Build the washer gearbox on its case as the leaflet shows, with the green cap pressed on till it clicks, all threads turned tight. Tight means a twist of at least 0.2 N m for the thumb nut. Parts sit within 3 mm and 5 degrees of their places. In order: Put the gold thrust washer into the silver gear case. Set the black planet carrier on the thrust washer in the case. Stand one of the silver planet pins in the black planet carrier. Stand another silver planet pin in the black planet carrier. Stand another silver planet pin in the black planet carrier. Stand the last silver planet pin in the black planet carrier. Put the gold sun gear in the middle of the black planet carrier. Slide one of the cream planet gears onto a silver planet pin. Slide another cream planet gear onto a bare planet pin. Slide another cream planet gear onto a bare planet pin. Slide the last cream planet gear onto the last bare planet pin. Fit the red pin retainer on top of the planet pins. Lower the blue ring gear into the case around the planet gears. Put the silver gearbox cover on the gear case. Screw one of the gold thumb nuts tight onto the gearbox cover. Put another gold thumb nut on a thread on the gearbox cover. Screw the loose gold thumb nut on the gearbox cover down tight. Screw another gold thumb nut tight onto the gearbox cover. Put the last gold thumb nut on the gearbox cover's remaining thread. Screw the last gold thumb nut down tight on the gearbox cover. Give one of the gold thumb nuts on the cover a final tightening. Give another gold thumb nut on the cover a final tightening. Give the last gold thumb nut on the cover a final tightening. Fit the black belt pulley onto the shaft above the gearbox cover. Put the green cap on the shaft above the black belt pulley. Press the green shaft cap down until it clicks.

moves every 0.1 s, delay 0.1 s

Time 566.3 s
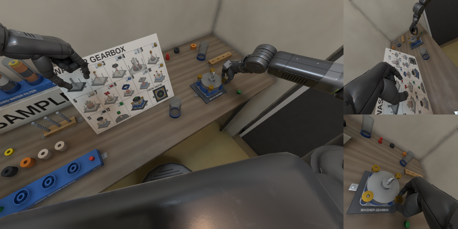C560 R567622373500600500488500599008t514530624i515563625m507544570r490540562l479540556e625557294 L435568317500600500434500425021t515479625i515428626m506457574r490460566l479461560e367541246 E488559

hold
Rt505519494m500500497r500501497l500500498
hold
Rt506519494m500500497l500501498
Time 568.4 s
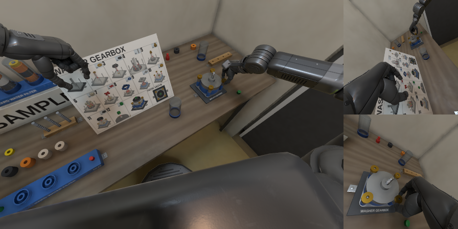C560 R567622373500600500487500599011t515529624i515566626m506543574r490540566l478539559e625557294 L435568317500600500434500425021t515479625i515428626m506457574r490460566l479461560e367541246 E488559

Rt503524491i505473489m500500497r500501498l501500498
Rt505539480i508461477r500500497
Rt506542477i505458474m500500497l501500497
Rt510541478m500500497r500500497
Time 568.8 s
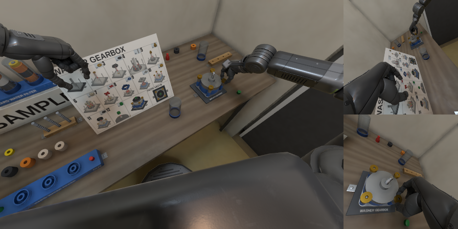C560 R567622373500600499487501599006t512532623i523562626m506544572r490540564l479539558e625557294 L435568317500600500434500425021t515479625i515428626m506457574r490460566l479461560e366541245 E488559

Rt513540478m500500497r500500497l501500497
Rt515541477m500500497r500500497
Rm500500497r500500497l500500498
Rm500500497r499500497l500500498
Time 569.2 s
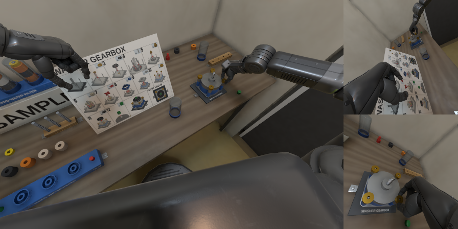C560 R567622373500600499487501599006t510532623i516563625m506544568r491540560l480539555e625557294 L435568317500600500434500425021t515479625i515428626m506457574r490460566l479461560e367541246 E488559

hold
Rt509540478m500500497r500501498l500501498
hold
hold
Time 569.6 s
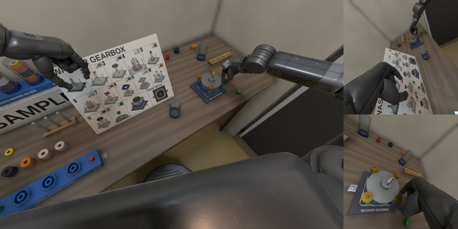C560 R567622373500600499487501599006t516532623i516564625m506544565r490540558l479540552e625557294 L435568317500600500434500425021t515479625i515428626m506457574r490460566l479461560e366541246 E488559

Rm500501499r499502499l500501499
hold
R499498500
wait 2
R499498501501507500500
R498498501501514500500
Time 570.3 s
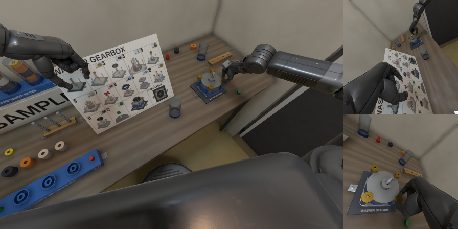C560 R567622373500600499487501599007t516532624i515563625m506545563r490542556l478541551e625557294 L435568317500600500434500425021t515479625i515428626m506457574r490460566l479461560e366541246 E488559

R498498501500518500500
R498498501500519500500
R498498501500519500500
R499498501500518499500
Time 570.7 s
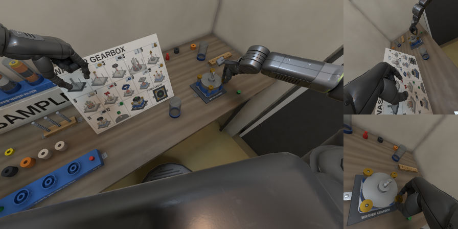C560 R567622373500600500506500600007t515532623i515563625m506545563r490542556l478541551e623559297 L435568318500600500434500425021t515479625i515428626m506457574r490460566l479461560e366541246 E488559

R499498501500512499500
hold
hold
hold
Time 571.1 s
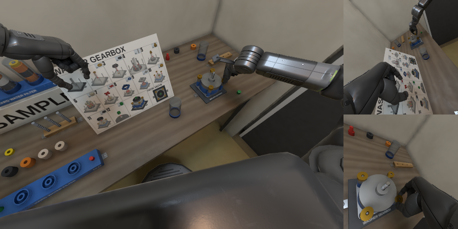C560 R567622373500600500523500597007t513532623i516563625m506545563r490542556l478541551e621560300 L435568317500600500434500425021t515479625i515428626m506457574r490460566l479461560e367541246 E488559

R500498501500506500500
R499498501500512500500
R499498501500517500500e491501512
R500498501500518500500
R500497501500518500500t513540477r500501500l500501500
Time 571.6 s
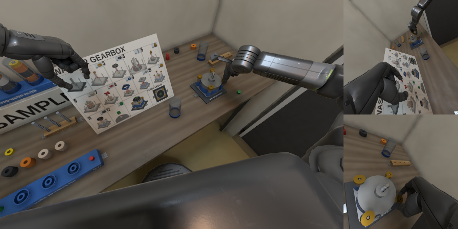C560 R566622373500600499534500594006t512533623i516563625m506545563r490542556l478541551e620560302 L435568317500600500434500425021t515479625i515428626m506457574r490460566l479461560e366541246 E488559

R500498501500516500500
R500498501501511500500
hold
R500497500500502499500t515541477i509459476
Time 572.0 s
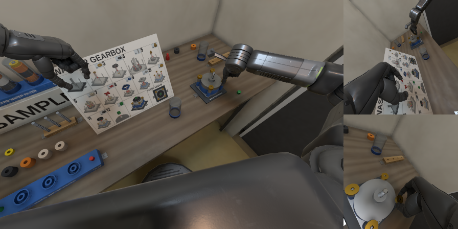C560 R566622374500600500552501586006t511532623i516563625m506545563r490543556l478542551e617561305 L435568317500600500434500425021t515479625i515428626m506457574r490460566l479461560e367541246 E488559

hold
hold
hold
R500497500501508500500
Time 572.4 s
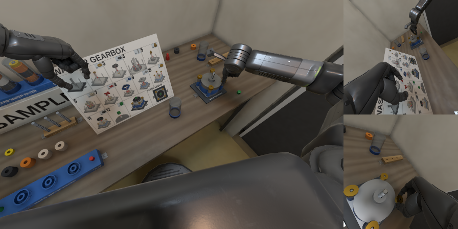C560 R566622373500600499553500585007t511532623i516563625m506545563r490543556l478542551e616561306 L435568317500600500434500425021t515479625i515428626m506457574r490460566l479461560e367541245 E488559

R500497500501514500500
R500497501500519500500t515541477i509460477
R500497501500518500500
R500497500500513500500
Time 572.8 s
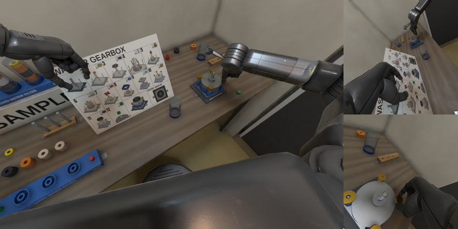C560 R566622374500600500564500577007t511532623i516563625m506545563r490543556l478542551e614562308 L435568317500600500434500425021t515479625i515428626m506457574r490460566l479461560e366541246 E488559

Rt516542476
hold
hold
R500498500500506500500e496497505
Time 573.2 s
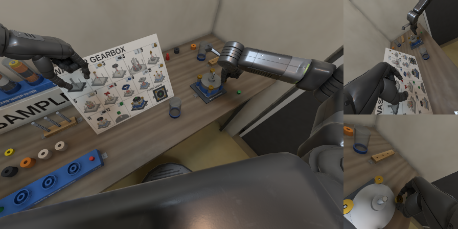C560 R566622374500600500572500570007t511532623i516563625m506545563r490543556l478542551e612563310 L435568317500600500434500425021t515479625i515428626m506457574r490460566l479461560e367541245 E488559

R501498501500510500500
R500497501500513500500t517542476
R500497500500513500500
hold
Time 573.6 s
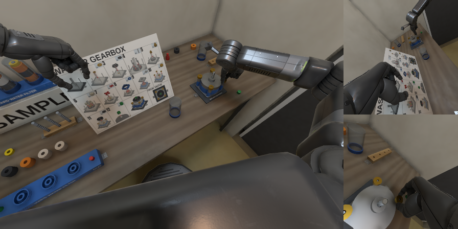C560 R567622374500600500578500563007t511532623i516563625m506545563r490543556l478542551e610563312 L435568317500600500434500425021t515479625i515428626m506457574r490460566l479461560e367541246 E488559

R501498500500505500500
Rt518542475
hold
hold
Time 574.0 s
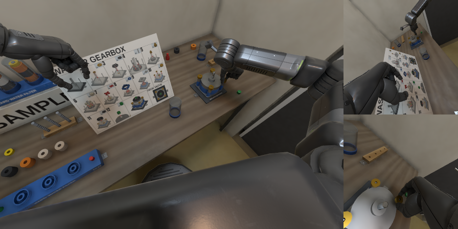C560 R567622374500600500582500557007t511532623i516562625m506545563r490543556l478542551e609563312 L435568317500600500434500425021t515479625i515428626m506457574r490460566l479461560e367541245 E488559

R500498501500507500500
R500497501500513500500
R500498501500512500500
hold
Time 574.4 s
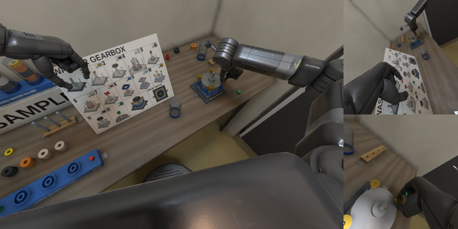C560 R567622374500600500586501552007t512532623i516563625m506545563r490543556l478542551e608564314 L435568317500600500434500425021t515479625i515428626m506457574r490460566l479461560e367541246 E488559

hold
hold
R501498499t511523491i503478491
Rt499500500i500499500
Rt500499500i500501500
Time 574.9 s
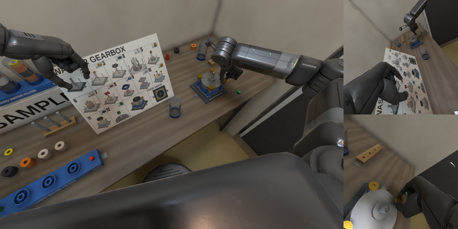C560 R567622374500600500588500548008t511531623i515563625m506545563r490543556l478542551e607564314 L435568317500600500434500425021t515479625i515428626m506457574r490460566l479461560e367541245 E488559

Rt501500500i501502500
Rt502500500i501502500
R500497499t501499500i500502500
R501489499t502491500i499508500m500499504r500498503l501498502
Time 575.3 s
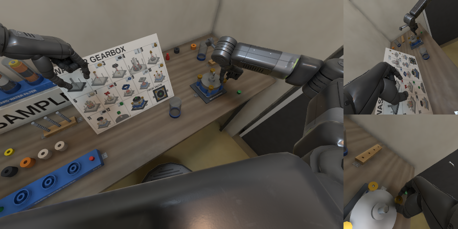C560 R567621374500600500588500547012t511528624i516566625m506545563r490543556l478542551e607564314 L435568317500600500434500425021t515479625i515428626m506457574r490460566l479461560e367541245 E488559

R500479499500499500500t504491500m500498507r500497504l500499503
R498472500500495500500t503495500i499504500m500498507r500498506l501498505
R493471500500489500500m500500506l500499504
R488476501500481500500t501501500i500499500m500501504l500500502
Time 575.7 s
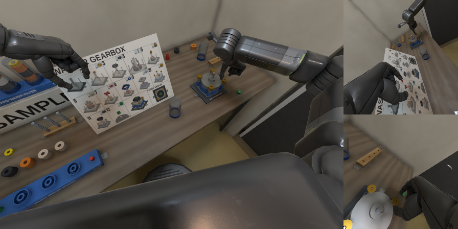C560 R567615374500600500587500549022t514520624i515573625m506543569r490540561l478540554e608562314 L435568317500600500434500425021t515479625i515428626m506457574r490460566l479461560e367541245 E488559

R484482503500474500500m500500502r500500502l500500502e506490496
R481486504500468500500m500501502r500500502e508490494
R480487504500465500500r500500502e508491493
R479489503500464500500r500500502l501500501e510494491
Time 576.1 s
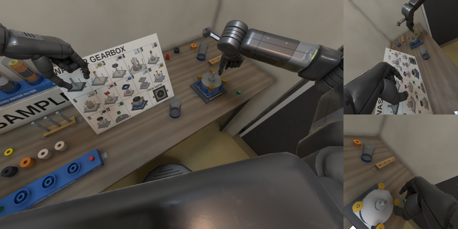C560 R560607375500600500564500577021t515521624i515572625m506543573r490540564l478540558e610558313 L435568317500600500434500425021t515479625i515428626m506457574r490460566l479461560e367541245 E488559

R479490504501464500500l501500501e508496492
R478495504501464500500e507497493
R479498504500464501500l500500501
R478503504500464501500
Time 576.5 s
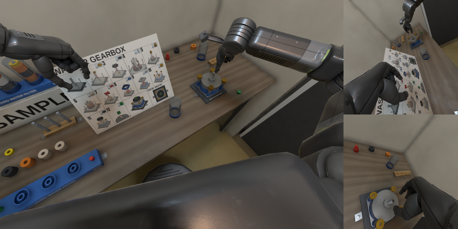C560 R552605377501600500522500598022t515521624i515572625m506544574r490540566l479540559e613556310 L435568317500600500434500425021t515479625i515428626m506457574r490460566l479461560e367541246 E488559

R479506504500464501500
R479511504500464500500
R480514504500465500500
R480515504500467500500
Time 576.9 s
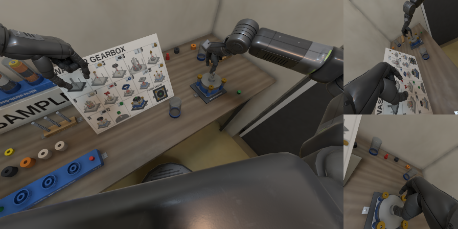C560 R544608378500600500475501597022t515521624i515572625m506544574r490540566l479540559e614557309 L435568317500600500434500425021t515479625i515428626m506457574r490460566l479461560e367541246 E488559

R482514504501471501500
R487515503501478501500e495503505
R492515501500485500500
R496511500500492500500
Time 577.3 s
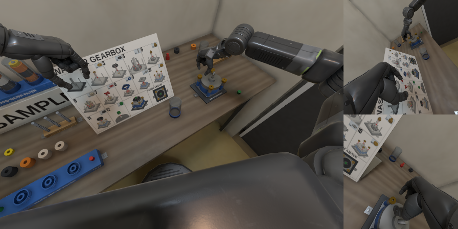C560 R538613380500600500445500583022t515521624i515572625m506544574r490540566l479540559e612559310 L435568317500600500434500425021t515479625i515428626m506457574r490460566l479461560e367541245 E488559

hold
R500500499
hold
hold
hold
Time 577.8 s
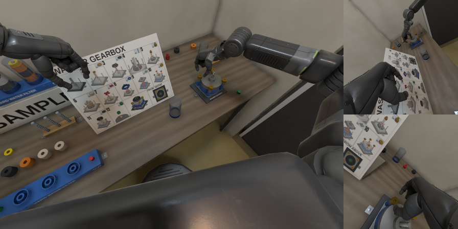C560 R537616380500600500439500579022t515521624i515572625m506544574r490540566l479540559e612559311 L435568317500600500434500425021t515479625i515428626m506457574r490460566l479461560e367541245 E488559

hold
R501500498
hold
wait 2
R499503499t500501500i500498500
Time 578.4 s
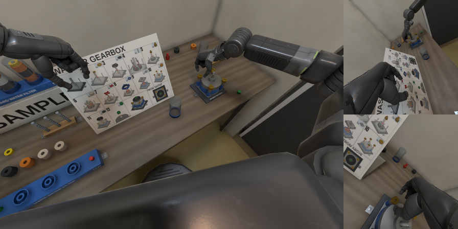C560 R537616380500600500439500579022t515521624i515572625m506544574r490540566l479540559e612559311 L435568317500600500434500425021t515479625i515428626m506457574r490460566l479461560e367541245 E488559

R499507498t500503500i500496500
R499511498t501515498i502485497m500500498r500500498l500500498
R500511499t500500501i500499500m499500500r500500501l500499500
R500509500t500497501i499504501m500500501r500500501
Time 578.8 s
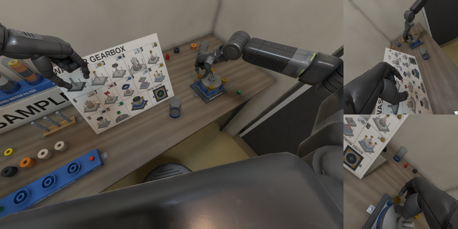C560 R537619379500600500439500579009t516529623i516562624m506544573r490540565l478539558e612560311 L435568317500600500434500425021t515479625i515428626m506457574r490460566l479461560e367541245 E488559

R500506499i498509502r500500501
R500503499
Ri500501500
hold
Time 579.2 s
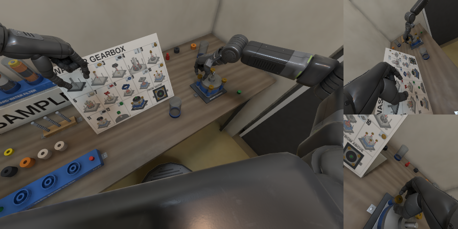C560 R537621379500600500439500579018t515524625i515570626m506544574r490540566l478539559e611562311 L435568317500600500434500425021t515479625i515428626m506457574r490460566l479461560e367541245 E488559

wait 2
Rt500506500i500495500
hold
Rt500505500i500494500
R500499500500502500500t500505500i500499500
R500500500500510500500t500502500i500498500
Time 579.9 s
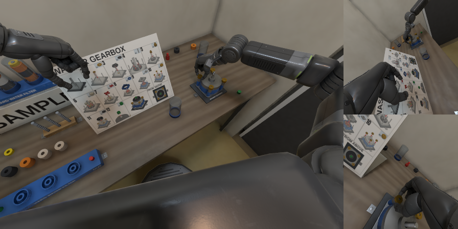C560 R537621379500600500439500579011t515529625i515566626m506544574r490540566l478539559e611562311 L435568317500600500434500425021t515479625i515428626m506457574r490460566l479461560e367541245 E488559

R500500499500519500500t500506498i501491498m500500499r500500499l501501499
R500499499500525500500t501513495i502484495m500500497r500500497l501501498
R500499499500526500500t502517494i503480493l501500497
R500499499500526500500m500500497r500500497l501500497
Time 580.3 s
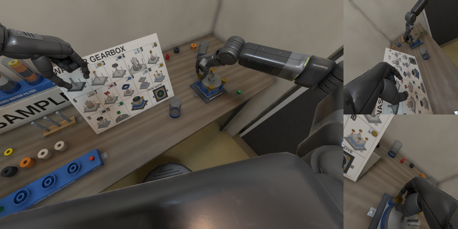C560 R537622379500600500456500590008t514531624i515564626m507544573r490540565l479539558e611562311 L435568317500600500434500425021t515479625i515428626m506457574r490460566l479461560e367541245 E488559

R501498499500525500500t504517495m500500497r500500497
R501498499500518500500t506518495m500500497r500500497l500500498
Rm500500497r500500497l500500498
hold
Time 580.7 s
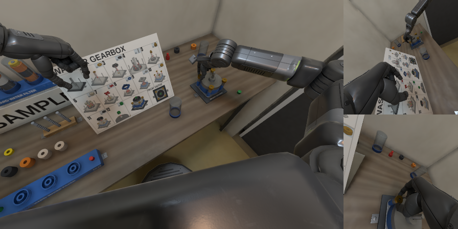C560 R537622379499600500486500599008t511531624i516563625m507544569r490540561l479539555e608564313 L435568317500600500434500425021t515479625i515428626m506457574r490460566l479461560e367541245 E488559

Rt508518494m500500497r500501497l500501498
hold
Rt504509498i501491498m500500499r500500499
Rt499500500i500499500m500500502r500499502l500499501
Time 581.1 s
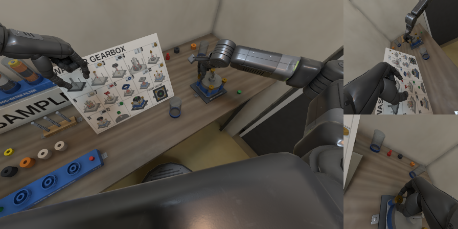C560 R537622379500600500487500599008t512531624i516563625m507544566r490540558l479540553e608564313 L435568317500600500434500425021t515479625i515428626m506457574r490460566l479461560e367541245 E488559

Rt500499500i500501500
Rt500498500i500501500r500500501
Rt500498500i500501500
Rt500497500i500502500
Rt500497500i500503499
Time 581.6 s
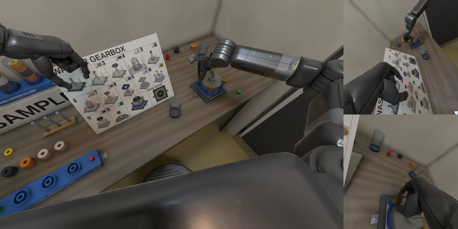C560 R537621379500600500487500599011t511529624i516566626m507544568r490540560l478539554e608564314 L435568317500600500434500425021t515479625i515428626m506457574r490460566l479461560e367541245 E488559

hold
Rt502498500m500500502r500500502l501500502
Rt503498500i499500500m500499504r500501504
Rt503499500m500499505l500500502
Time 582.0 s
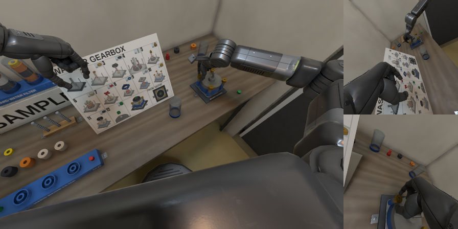C560 R537621379500600500487500599016t512525624i516569625m507544569r491540561l479539555e608564314 L435568317500600500434500425021t515479625i515428626m506457574r490460566l479461560e367541245 E488559

Rr499501503l500500502
R500499499500491499500r500500502
R500499499500476499500m499501501r500500502l500500502e508493494
R501499500501472500500l500500502
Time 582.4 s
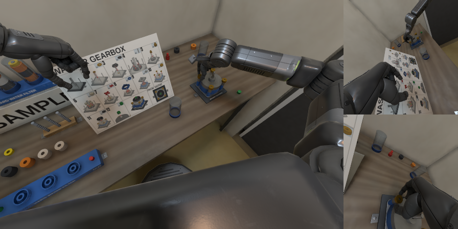C560 R537621379500600500481501598016t514525624i515569625m507543573r490540565l479539557e608564313 L435568317500600500434500425021t515479625i515428626m506457574r490460566l479461560e367541245 E488559

R501499500501481501500m500500501r500500501
Rm500500501l500500501
R500499499
hold
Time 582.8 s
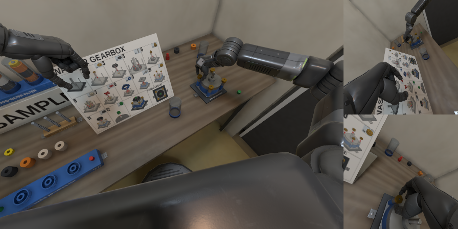C560 R537622379500600500459500591016t514525624i515569625m506543574r490540566l478539559e610563311 L435568317500600500434500425021t515479625i515428626m506457574r490460566l479461560e367541245 E488559

Rt501502500i500499500
Rt501504500i500496500
hold
Rt500504500i500496500
Rt500503500i500496500
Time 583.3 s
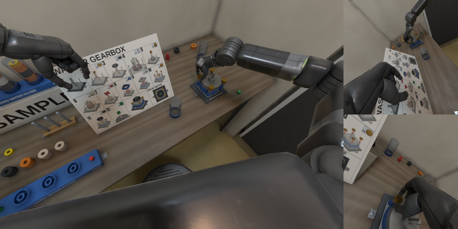C560 R537622380500600500459500591011t515528624i515566625m506543574r490540566l478539559e610563311 L435568317500600500434500425021t515479625i515428626m506457574r490460566l479461560e367541245 E488559

Rt500503500i500501500
Rt501507498i501492498
Rt502524491i504475490m500500497r500500498l501500498
Rt504538481i507462480r500500497
Rt505541478i508459476m500500497l501501497
Rt505541478i508459476m500500497r500500497
Rm500500497r500500497l500500498
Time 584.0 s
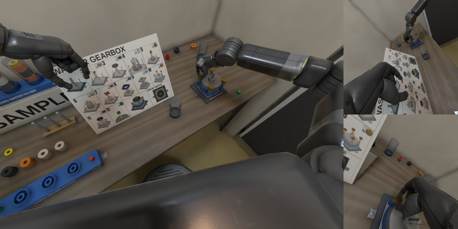C560 R537622379500600500459500591006t516532624i516563625m506544571r490540563l479539557e610563311 L435568317500600500434500425021t515479625i515428626m506457574r490460566l479461560e367541245 E488559

Rm500500497r500500497l500500498
Rm500500497r500500497l500500498
hold
Rm500500497r500501497l500501498
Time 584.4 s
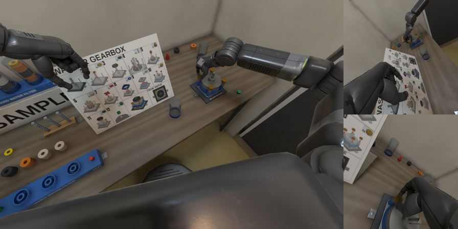C560 R537622379500600500459500591006t516533624i516564625m506544567r491540559l479540554e610563311 L435568317500600500434500425021t515479625i515428626m506457574r490460566l479461560e367541245 E488559

hold
hold
R500499499499508500500m500501498r499501499l500501499
R500499499499515500500
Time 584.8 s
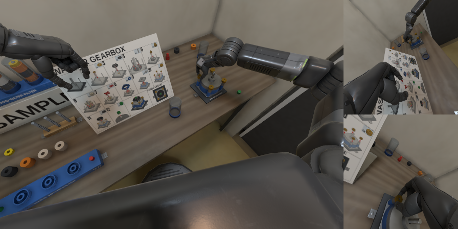C560 R537622379500600500459500591006t516533624i516564625m506544565r491541557l479541552e610563311 L435568317500600500434500425021t515479625i515428626m506457574r490460566l479461560e367541245 E488559

R500499500500521500500
R500499500501521499500
R500499500500521499500
R501499500500520500500e489500509
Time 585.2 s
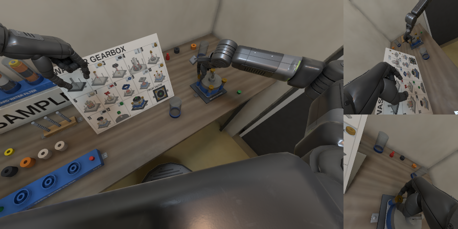C560 R537622379500600500481500598006t512533623i516563625m506545563r490542556l478542551e608564313 L435568317500600500434500425021t515479625i515428626m506457574r490460566l479461560e367541246 E488559

R501498500500514500500t512540478r500501499
R502498500
hold
Rt515540477
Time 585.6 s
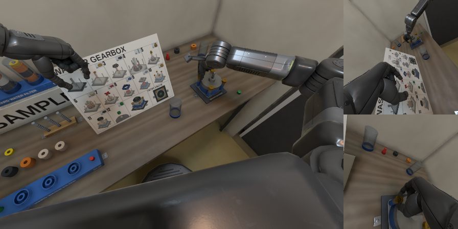C560 R536622379500600500500500600006t508533623i517563625m506545563r490543556l478542551e606564315 L435568317500600500434500425021t515479625i515428626m506457574r490460566l479461560e367541245 E488559

hold
R502498500500504500500
R502498500500512500500t516540477
R502499500500518500500
R502499500500521499500
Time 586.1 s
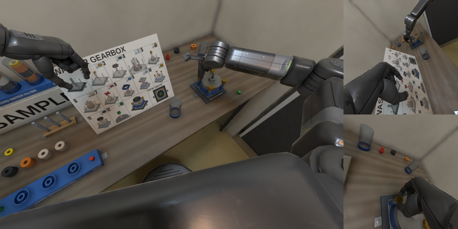C560 R536622379499600500509500600006t509533623i517563625m506545563r490543556l478542551e605565316 L435568317500600500434500425021t515479625i515428626m506457574r490460566l479461560e367541245 E488559

R501498500500517499500t516541477i507460477
R501498500500511499500
Rt517541477
hold
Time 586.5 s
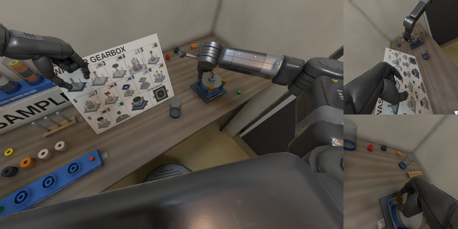C560 R536622380500600500527500596006t509533623i517563625m506545563r490543556l478542551e600566319 L435568317500600500434500425021t515479625i515428626m506457574r490460566l479461560e367541245 E488559

Rt518541476
R502499500499501500500
R502499500499507500500
R501498500500513500500
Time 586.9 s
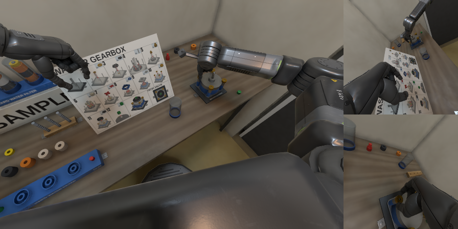C560 R536622380500600500528500596006t510533623i517563625m506545563r490543556l478542551e600566319 L435568317500600500434500425021t515479625i515428626m506457574r490460566l479461560e367541245 E488559

R501499500500512500500t518542476
hold
hold
hold
